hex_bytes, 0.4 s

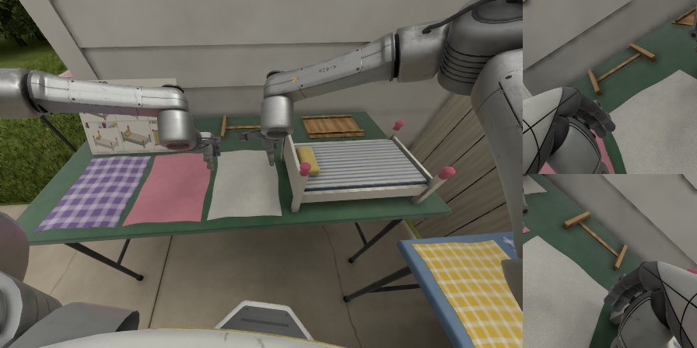R 28 439 485, 7 100 0, -6 0 100, 62, tips 12 12 134, 25 89 136, 7 89 136, -11 90 131. L -166 458 474, 11 99 1, 5 1 -100, 62, tips 12 -12 134, 25 -89 136, 6 -90 135, -11 -91 131. Base. Head 6 48. Camera 569, 0 75 67, 100 0 0

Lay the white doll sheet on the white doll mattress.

827808A4E8008008006708008008008008008008008008008008008007EC7FA9A17F88027E567F800800800800800800800800800800800800800800800800800
